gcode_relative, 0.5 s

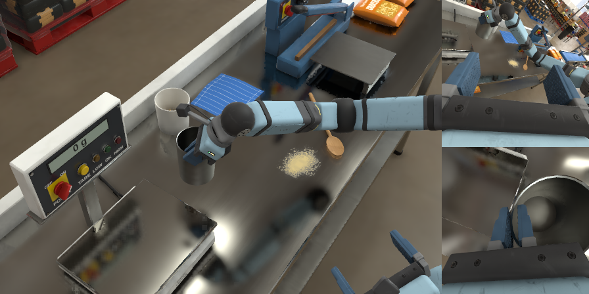R 739 -418 1134, 58 -17 -79, -27 -96 0, 11. L 522 47 1374, 21 -97 -13, -89 -24 39, 94. Camera 818 390 2040, -12 -67 -73, -99 16 2

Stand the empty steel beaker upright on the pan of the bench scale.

T1 G91 G1 X59.2 Y100.0 Z-1.8 A0.3 B0.0 C8.9 S0.0
T2 G91 G1 X0.0 Y0.1 Z0.0
